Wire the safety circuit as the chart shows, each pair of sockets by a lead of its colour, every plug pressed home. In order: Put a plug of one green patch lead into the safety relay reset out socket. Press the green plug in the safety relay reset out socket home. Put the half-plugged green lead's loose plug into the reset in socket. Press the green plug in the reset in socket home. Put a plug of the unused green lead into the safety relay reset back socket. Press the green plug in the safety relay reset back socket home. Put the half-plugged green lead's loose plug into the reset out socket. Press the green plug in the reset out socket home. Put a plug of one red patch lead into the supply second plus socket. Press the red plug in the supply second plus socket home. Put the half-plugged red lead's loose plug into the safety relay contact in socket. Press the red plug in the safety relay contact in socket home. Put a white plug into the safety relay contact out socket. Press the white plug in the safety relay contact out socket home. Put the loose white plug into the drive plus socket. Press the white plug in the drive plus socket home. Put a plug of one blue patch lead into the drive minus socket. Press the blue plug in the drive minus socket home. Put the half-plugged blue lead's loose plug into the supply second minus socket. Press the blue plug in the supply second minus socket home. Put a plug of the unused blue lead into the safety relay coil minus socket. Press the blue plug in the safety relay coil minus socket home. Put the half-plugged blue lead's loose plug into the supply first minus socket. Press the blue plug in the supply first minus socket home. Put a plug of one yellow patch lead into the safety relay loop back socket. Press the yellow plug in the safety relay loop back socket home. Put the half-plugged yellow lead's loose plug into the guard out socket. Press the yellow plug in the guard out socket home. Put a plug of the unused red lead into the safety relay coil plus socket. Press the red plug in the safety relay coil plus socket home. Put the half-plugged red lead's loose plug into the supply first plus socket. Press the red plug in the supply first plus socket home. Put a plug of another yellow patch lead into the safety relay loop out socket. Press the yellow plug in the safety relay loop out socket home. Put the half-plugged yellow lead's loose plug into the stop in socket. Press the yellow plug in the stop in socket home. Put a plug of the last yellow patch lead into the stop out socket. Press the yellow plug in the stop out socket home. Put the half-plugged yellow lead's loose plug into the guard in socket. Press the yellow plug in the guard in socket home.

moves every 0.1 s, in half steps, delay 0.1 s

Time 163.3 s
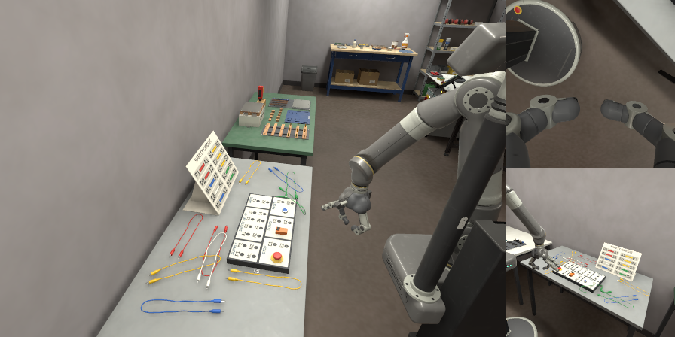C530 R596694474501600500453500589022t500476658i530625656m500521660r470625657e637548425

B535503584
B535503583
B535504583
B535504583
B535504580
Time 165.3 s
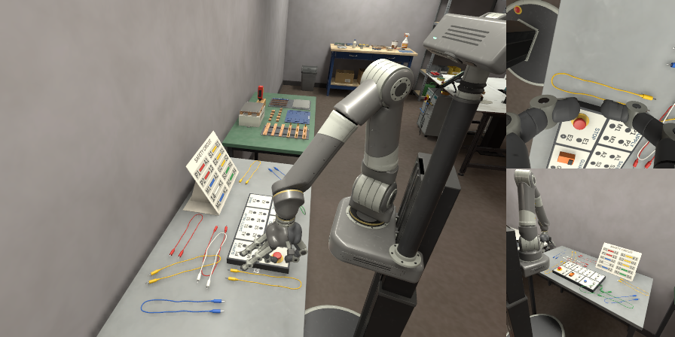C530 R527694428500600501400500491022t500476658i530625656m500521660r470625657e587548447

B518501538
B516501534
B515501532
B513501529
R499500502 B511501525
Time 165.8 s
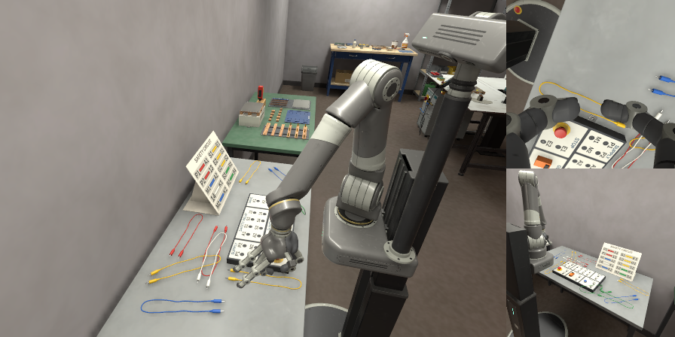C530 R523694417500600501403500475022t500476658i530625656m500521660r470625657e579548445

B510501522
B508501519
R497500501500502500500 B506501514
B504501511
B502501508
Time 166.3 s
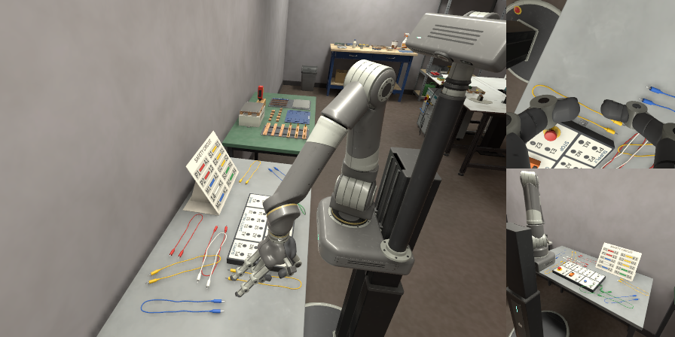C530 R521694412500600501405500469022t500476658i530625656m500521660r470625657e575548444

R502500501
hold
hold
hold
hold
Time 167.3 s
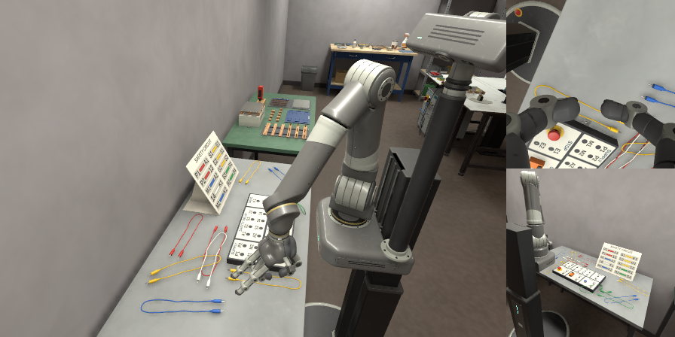C530 R522694416501600502403501478022t500476658i530625656m500521660r470625657e575548445

R499500565506534494500
R497502566506536494500
R497502566508536496500
R499504567509536497500
R500504568509536497500
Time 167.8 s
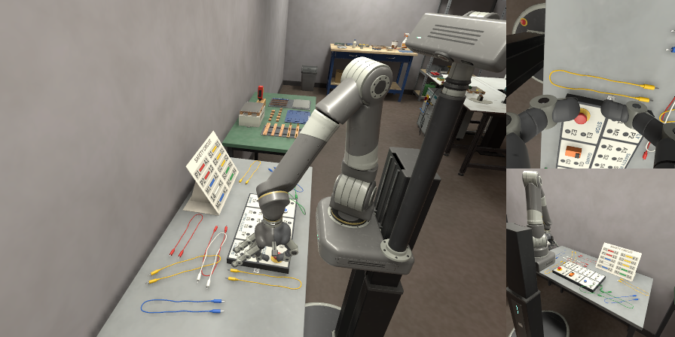C530 R521694433507600506401506509022t500476658i530625656m500521660r470625657e574548448

R499504567509536497500
R497504566509536497500
R499504567509536497500
R499504565511536497500
R497504565511536497500
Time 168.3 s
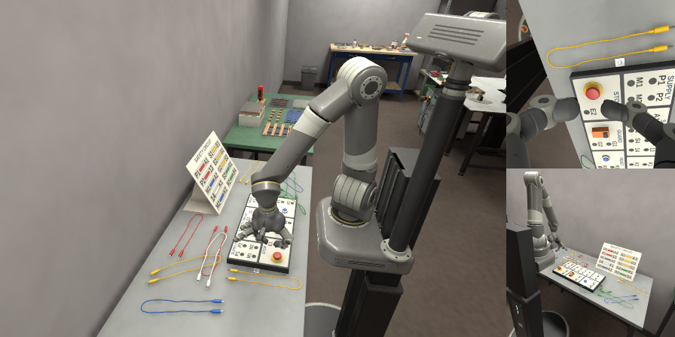C530 R521696452513599510410507544022t500476658i530625656m500521660r470625657e572548449

R497506566513534498500
R499506567513534498500e477508482
R499506567513536500500e473510480
R497504566513534500500e470510482
R497504566513534500500
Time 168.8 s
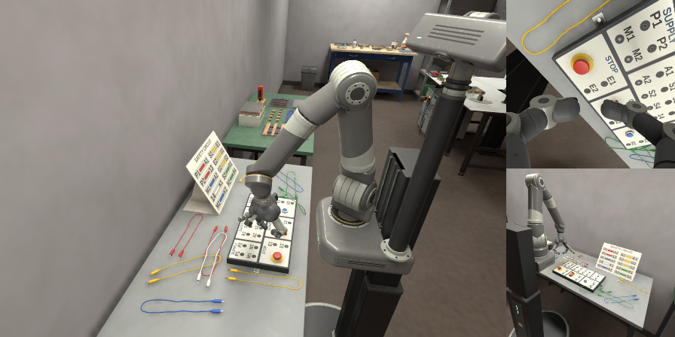C530 R521697471519597515431502572022t500476658i530625656m500521660r470625657e565550446

R499506565515534501500
R499506567515534501500
R497506566515534501500
R497506566515534501500
R499508565516534501500
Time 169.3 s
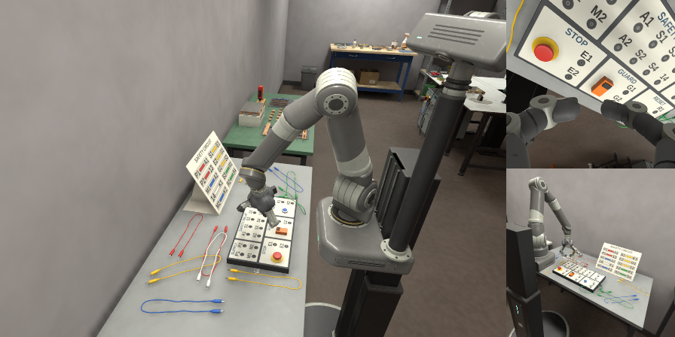C530 R520698490525595520459491591022t500476658i530625656m500521660r470625657e554554442

R499508567516534503500
R499506567516532503500
R497506566516532503500
R499508565518532502500
R499508565518532502500
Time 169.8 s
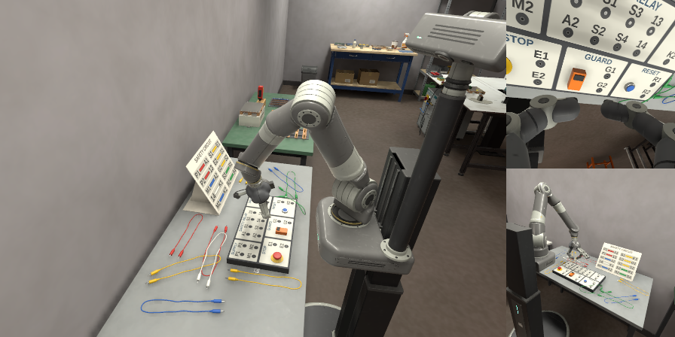C530 R520701510531591525494475597022t500476658i530625656m500521660r470625657e537564439

R497506566518532504500
R499508567517532506500
R499508565519532506500
R497508566520532504500
R497508566520532504500
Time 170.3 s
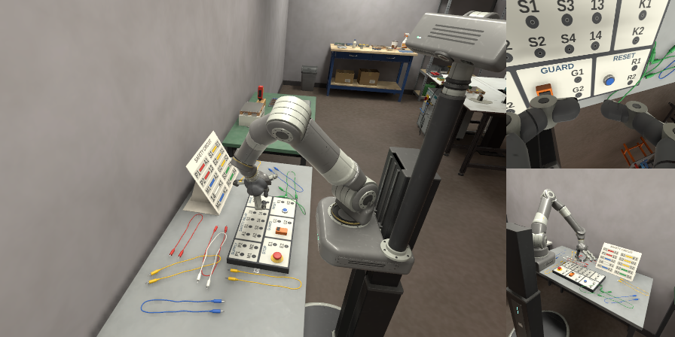C530 R519703527536589529523461589022t500476658i530625656m500521660r470625657e525573441

R499508567520530504500
R499508565519530506500
R499510565521530507500
R499510567521530505500
R499510567521530507500
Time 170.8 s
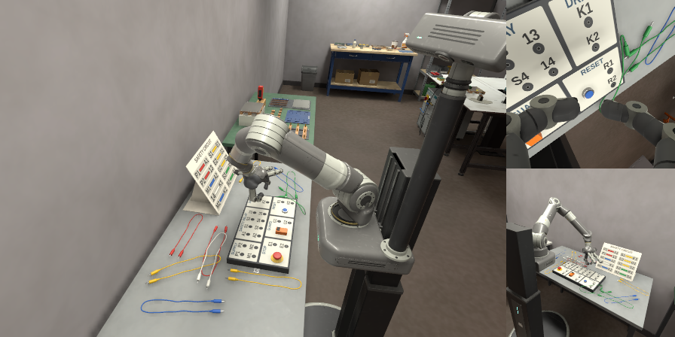C530 R519705546542584534550448569022t500476658i530625656m500521660r470625657e512586445

R499510565523530508500
R499510565523528508500
R497510565523528508500
R497512565523528508500
R499512567523528508500
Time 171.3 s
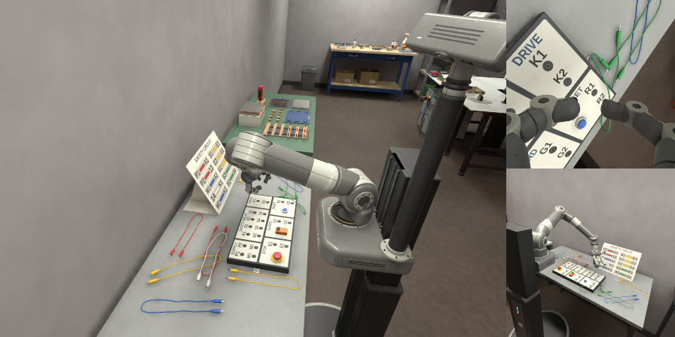C530 R518708565547580538570440539022t500476658i530625656m500521660r470625657e501602453

R499512565522528510500
R499512565522526510500
R499512565525526508500
R499514567525526508500
R497516565525526508500
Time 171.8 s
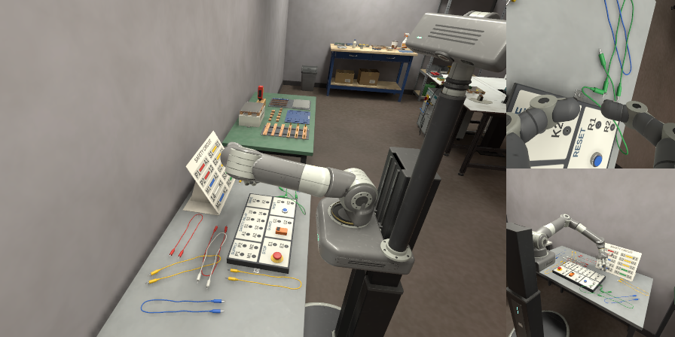C530 R518712583552575541581442505022t500476658i530625656m500521660r470625657e495620463

R499516565526526511500
R499518565526524511500
R499518565526524511500
R497518565526524511500
R498520563526524511500
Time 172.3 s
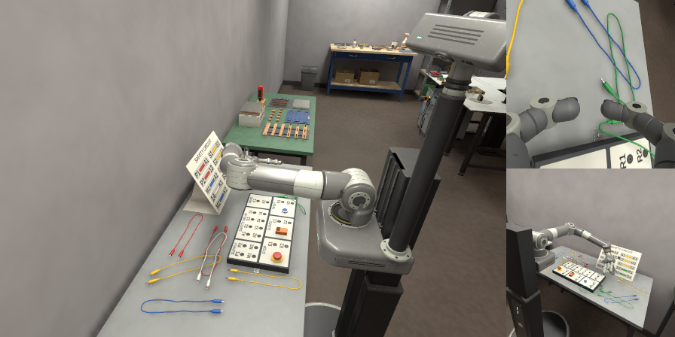C530 R518716602556570545583453470022t500476658i530625656m500521660r470625657e493638476

R500522563526524511500
R500526563526522511500
R499530559528522511500
R500534551526520511500
R498534544524518510500
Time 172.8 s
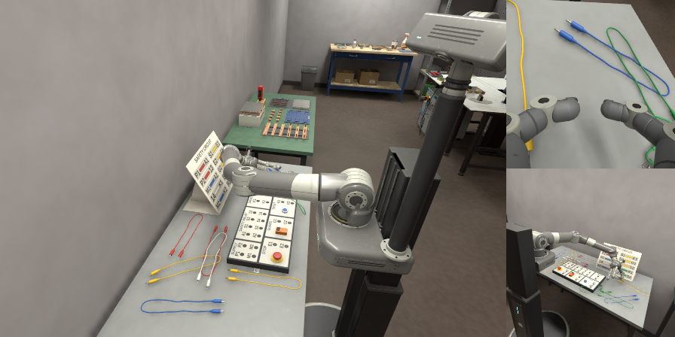C530 R517725620561563548575474439022t500476658i530625656m500521660r470625657e499658493

R499532529518514508500
R499528515513508506500
R501516504508504503500
R500506500504500501500
hold
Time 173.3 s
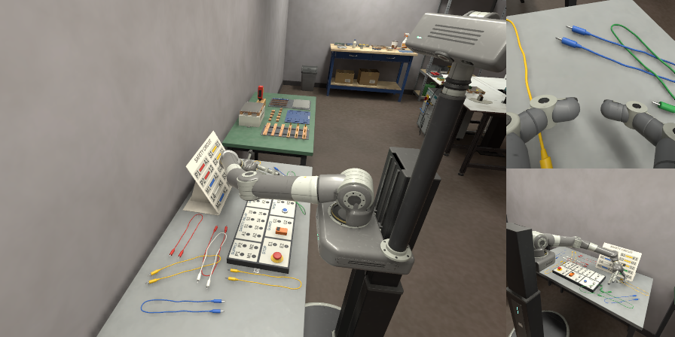C530 R517731624562561550570485431022t500476658i530625657m500521660r470625657e503665498

hold
R507464498497504503500
R521432494494508506500
R549424487492514512500
R574434481490520516500
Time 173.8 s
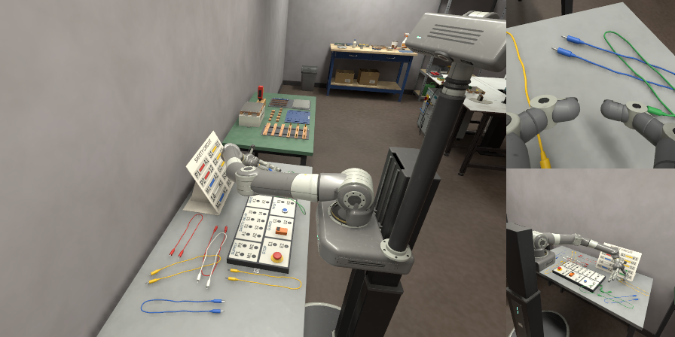C530 R521721623561564546569486429022t500476658i530625657m500521660r470625657e501659497

R590444477490520516500
R595454475490520518500
R598458472490520518500
R600460472490520518500
R600464472490520516500e518440527
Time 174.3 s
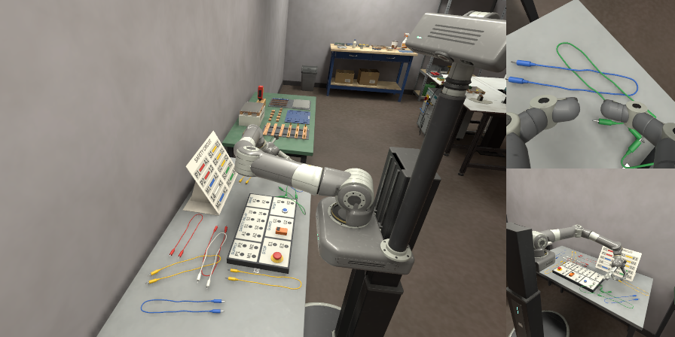C530 R549706615555579527555490417022t500476658i530625657m500521660r470625657e501634500

R600468472492522516500
R602470473494522519500
R604470474494520519500
R604472472494518519500
R603474471494518519500
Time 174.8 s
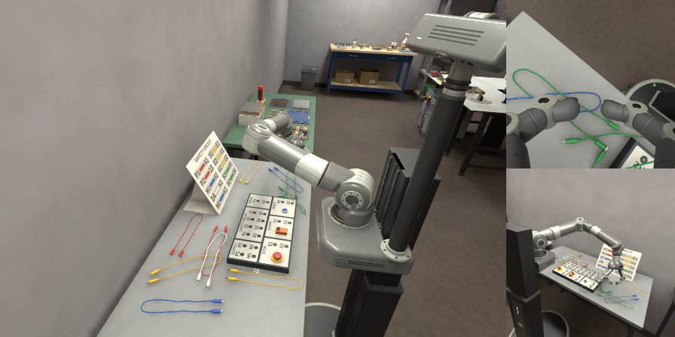C530 R578698607543589512540493409022t500476658i530625657m500521660r470625657e510616510

R603474471496520520500
R604476472496520520500
R604478472496518518500
R604478472498518518500
R603480469497518520500
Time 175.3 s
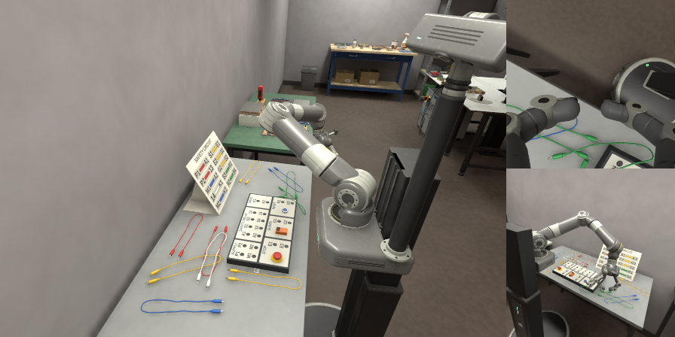C530 R603693600528596503526496403022t500476658i530625657m500521660r470625657e524603520

R605480470499518521500
R605482470500518519500
R605482470500518519500
R598486472501518517500
R589490473501516515500
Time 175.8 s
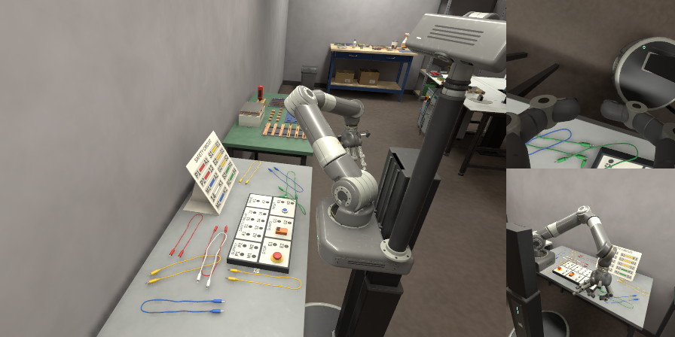C530 R632688592509600499509498400022t500476658i530625657m500521660r470625657e549591532

R570494479502512513500
R552498484503508511500
R526498492
R507498498
hold
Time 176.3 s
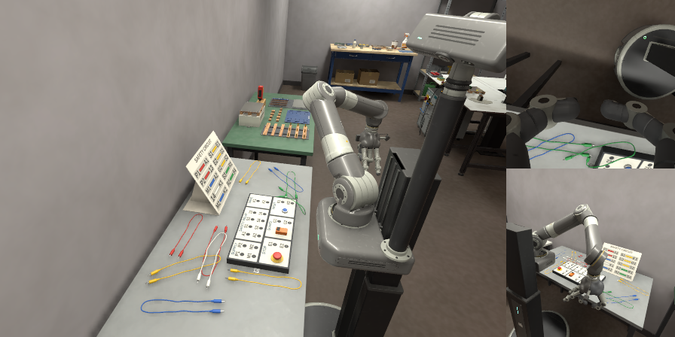C530 R647687587499600500501500400022t500476658i530625657m500521660r470625657e566588538

hold
R500488500
R500476500
R498486499
R499504497
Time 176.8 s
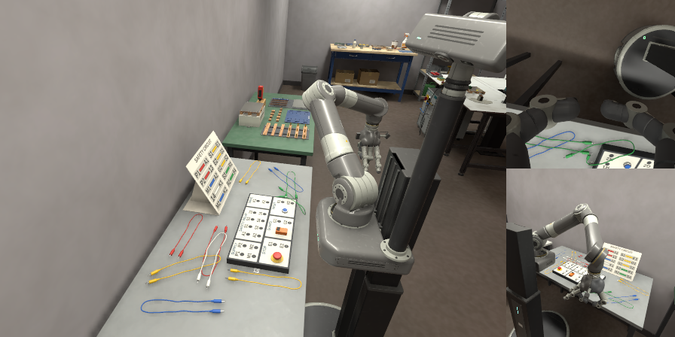C530 R646683587500600500501500400022t500476658i530625657m500521660r470625657e566587537

R500516500
R500518500
R500510500
hold
R500500500
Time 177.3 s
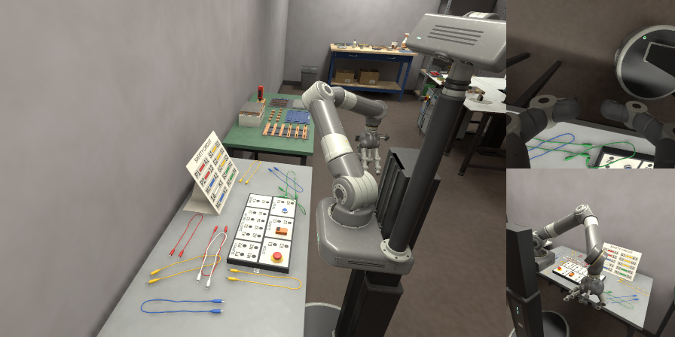C530 R646687587500600500501500400022t500476658i530625657m500521660r470625657e566588538

hold
R496500499
R480500502499490496500
R463500504499478491500
R449504506498470487500
R443508506501468485500
R441510506501468485500
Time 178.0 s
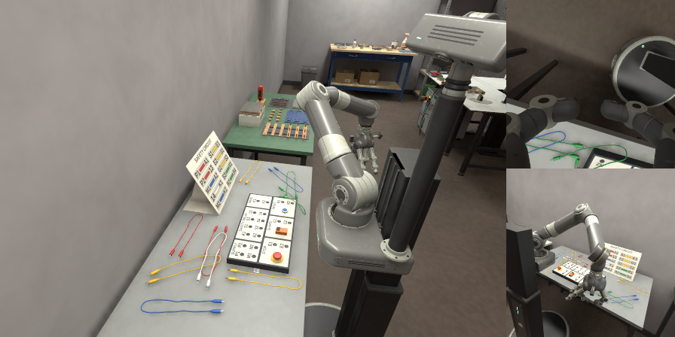C530 R639687588506600500515499401022t500476658i530625657m500521660r470625657e558587534

R442510504501466485500
R441512506503466486500
R441514506504468487500
R444514504504466487500
R444514504504466487500
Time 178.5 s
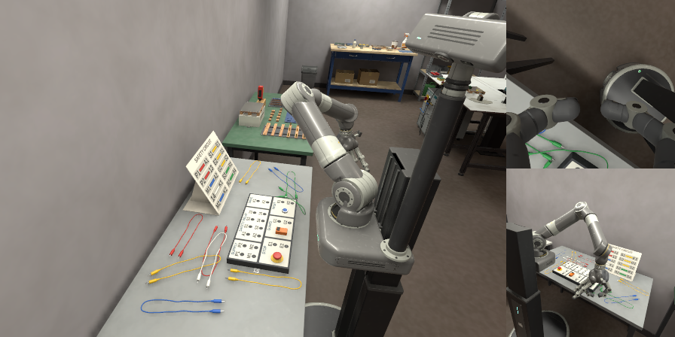C530 R623690590519598506546497411022t500476658i530625657m500521660r470625657e543585524

R444516504506468487500
R444516504506466487500
R444516504508466488500
R446516505510468489500
R446518503510466491500
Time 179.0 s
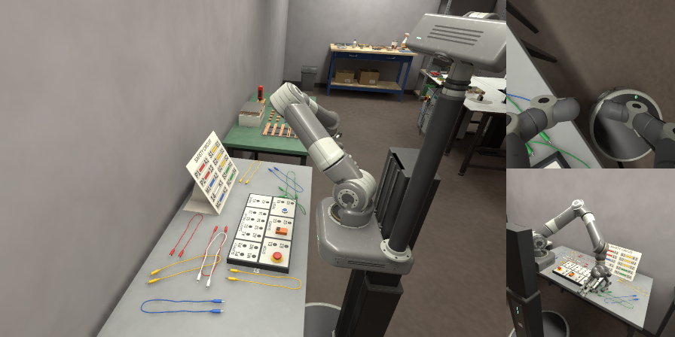C530 R608695592526594520572495431022t500476658i530625657m500521660r470625657e532583512

R446518503510466491500
R446518503510468491500
R446520503511466491500
R448522504513466494500
R454520504512468496500
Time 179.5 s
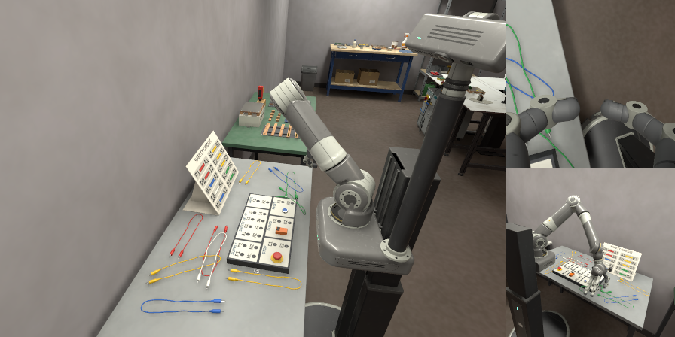C530 R592700593526589537590492457022t500476658i530625657m500521660r470625657e533576503

R466518501508478496500
R478508501505486497500
R484506499503490499500
R487504500504490499500e590472522
R485504501504490499500e588476521
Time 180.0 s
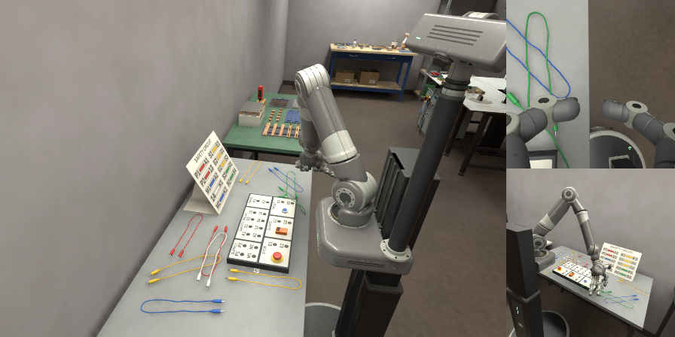C530 R583704594521585548596490475022t500476658i530625657m500521660r470625657e553565506

R484500505504490499500e564486515
R480506502504486499500e540496513
R468514502509478499500e542502520
R461520504511474499500e545508530
R456524504511470499500e545514536
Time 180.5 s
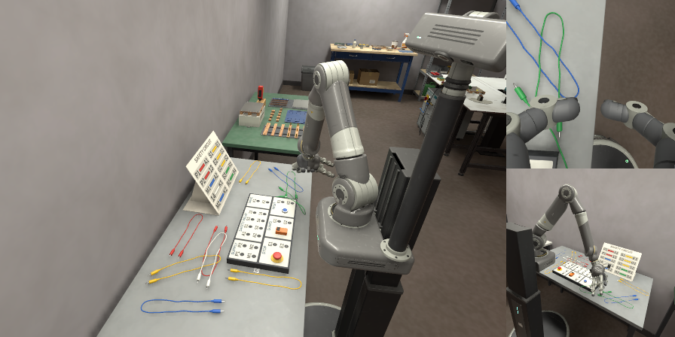C530 R578706594516582555599489488022t500476658i530625657m500521660r470625657e569562511

R452528505513466498500e541520541
R452530505515464501500e535528546
R455532502514464503500e533532547
R459534503514466503500e532538551
R461536504514466503500e530544554
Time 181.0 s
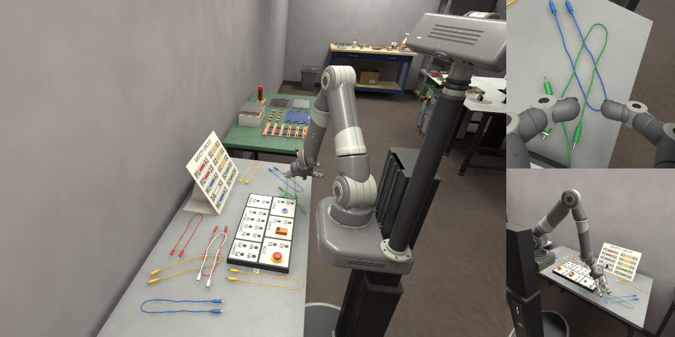C530 R563714596494573568597488521022t500476658i530625657m500521660r470625657e580570525

R463540504514466503500e533550558
R467544504512466502500
R476546502511468504500
R483546501511470504500
R494540500509474503500
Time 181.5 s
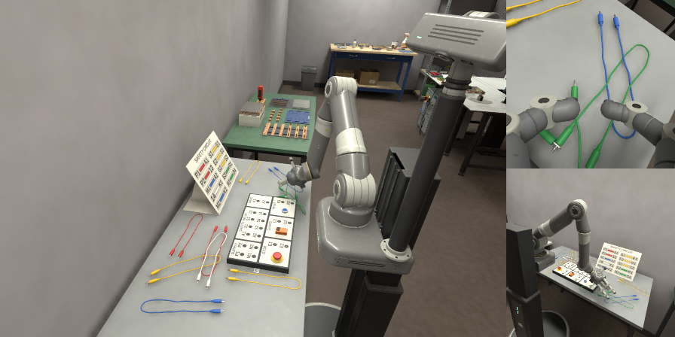C530 R554724597473565571587486547022t500476658i530625657m500521660r470625657e587582537

R500532500507482504500
R503518499503490503500
hold
hold
hold
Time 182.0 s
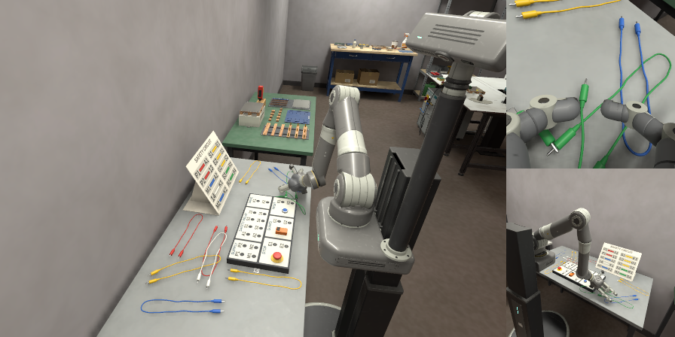C530 R552730597461560569580485558022t500476658i530625657m500521660r470625657e593591543

hold
R500502500
R497508503500498500500
R489524513500494500500
R485534520499492497500
R483534520499492497500
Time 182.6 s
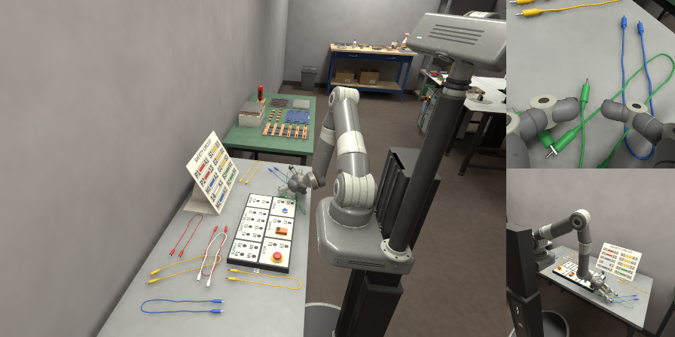C530 R551733599459561569579485560022t500476658i530625657m500521660r470625657e593593545

R486526516500492500500
R490522511500492500500
R496518507500492500500
R497510503
R500508500
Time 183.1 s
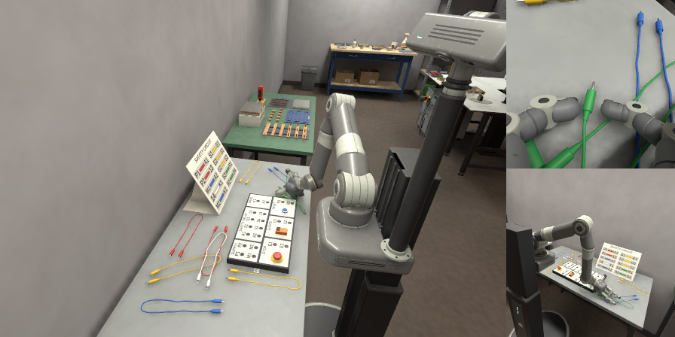C530 R548740603455561565574485566022t500476657i530625657m500521660r470625657e593601549

hold
hold
Rt500504501m500495500
hold
Rm500495500
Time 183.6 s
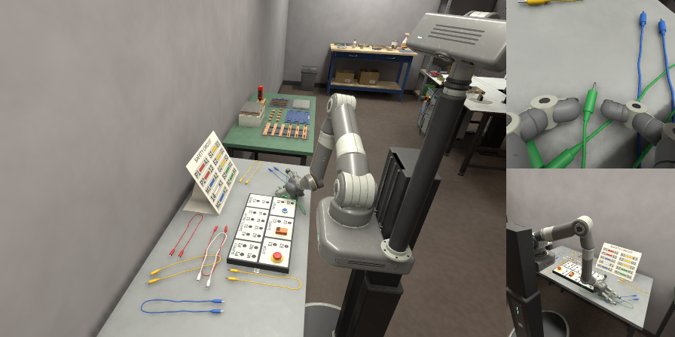C530 R547740603454561564573486567020t500477657i530625657m500520660r470625657e593601549

Rt500504501m500495500
Rm500495500
Rt500504500m500495500
Rt500504500m500495500
Rt500504500m500495500
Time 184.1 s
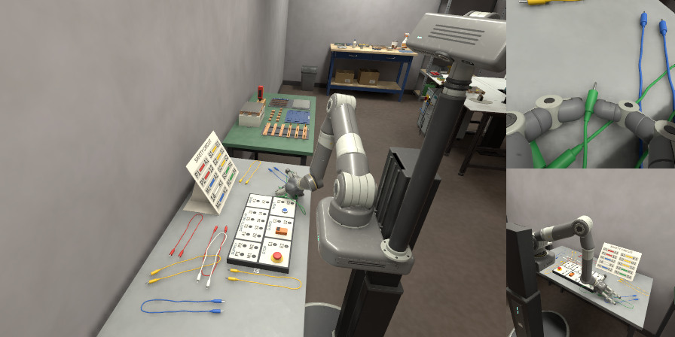C530 R547740602454561564573486566008t500482658i530625657m500513660r470625657e593601549

Rt500502498i500499501m500494496
Rt500511493i500495505m500481486r500496503
Rt500518487i500493506m500470475r500493506
Rt500522485i500492507m500466472r500492506
R502502501t500523485i500491507m500465471r500492506
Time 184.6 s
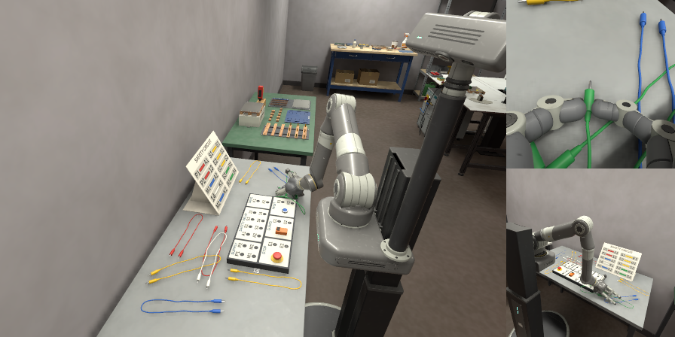C530 R547740603454561565573485566005t500483657i530618663m500511660r470622659e593601549

R502494501i500493505r500492506
R500482500t500523484i500494504r500492506
R498468499i500495503m500464470r500492506
R500460500t500520486i500494504m500467473r500492505
R501460498t500517489i500492505m500471478r500492505
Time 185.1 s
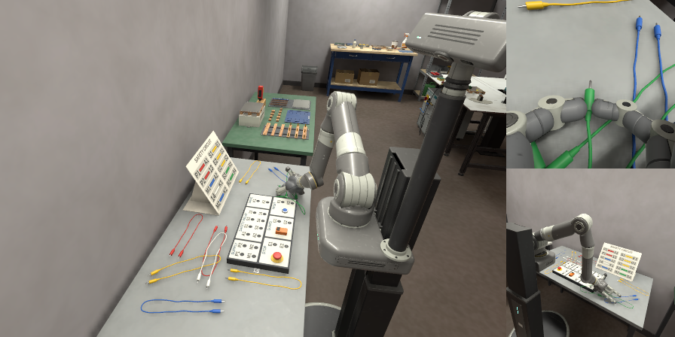C530 R548737603455561565574485566004t500484658i530609669m500511661r470613666e593597547

R500468500t500514491i500492505m500476482r500492505
R500484500t500511494m500480487r500492505
R500496500i500499501m500481487r500492504
Ri500502499r500493504
Rt500511493i500504497r500495502
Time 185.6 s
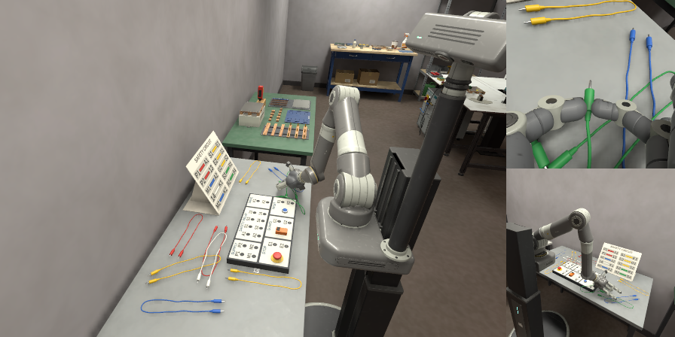C530 R548730603454561565573485566004t500483658i530601675m500511661r470600674e593591543

Ri500508494r500516490
Ri500509494r500521487
Rr500521486
Ri500509494r500516487
Ri500509494
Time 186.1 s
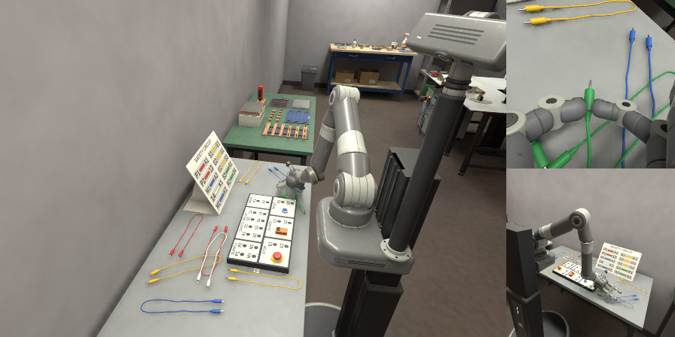C530 R548730603454561565573485566004t500483658i530604672m500511661r470616664e593591543

Ri500509494
Ri500509494
Ri500509493
hold
hold
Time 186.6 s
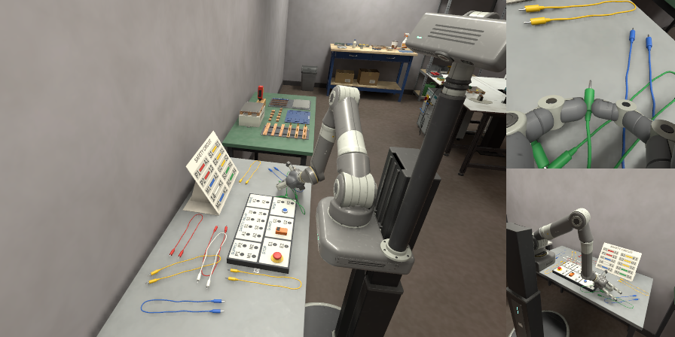C530 R548730603454561565573485566004t500483658i530618663m500511661r470626655e593591543

R500466500504488489500
R499432497509478480500
R496410492510474476500
R496402492510472476500
R496398492512472477500
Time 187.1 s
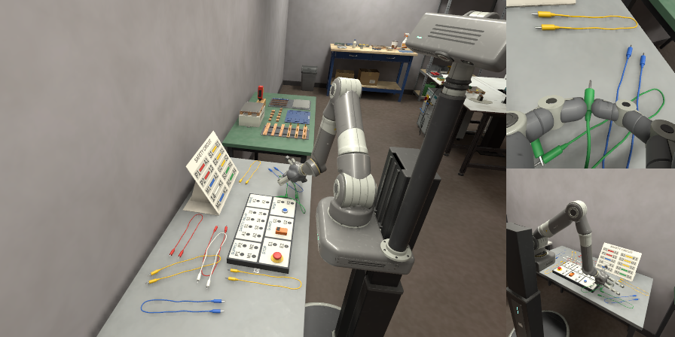C530 R547718602454563562561472574004t500483658i530620661m500511661r470626655e590579534

R493400489511472479500
R492400487510470478500
R492400487510470478500
R494400487511472480500e499448409
R492404485511472480500e486456411
